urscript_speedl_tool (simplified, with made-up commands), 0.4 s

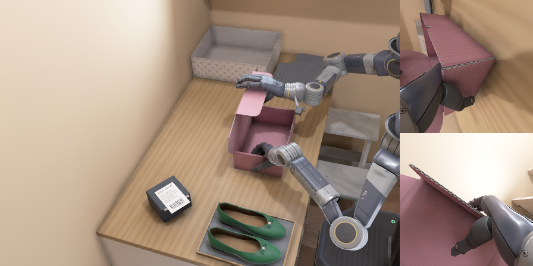R 90 968 1204, -84 52 17, -51 -85 9, 96, tips 15 -12 123, 21 106 124, 4 106 125, -13 107 122, -28 105 102. L 109 1174 1039, -68 72 11, -34 -18 -92, 25, tips 15 -26 125, 21 -66 125, 4 -66 125, -13 -67 122, -27 -70 110. Base. Camera 2009, -6 69 72, 100 9 0

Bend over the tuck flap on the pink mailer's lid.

right: speedl(in_tool([-0.008, 0.084, -0.008, 0.52, -0.01, 0.00]), a=5)
right: rq_move(0)
right: set_thumb([0.000, 0.000, 0.000])
right: set_index([0.000, 0.000, 0.000])
right: set_middle([0.000, 0.000, 0.000])
right: set_ring([0.000, 0.000, 0.000])
right: set_little([0.000, 0.000, 0.000])
left: speedl(in_tool([0.000, 0.000, 0.000, 0.00, 0.00, 0.00]), a=5)
left: rq_move(190)
left: set_thumb([-0.001, 0.000, -0.003])
left: set_index([0.000, 0.000, 0.000])
left: set_middle([0.000, 0.000, 0.000])
left: set_ring([0.000, 0.000, 0.000])
left: set_little([0.000, 0.000, 0.000])
set_base([0.000, 0.000, 0.000])
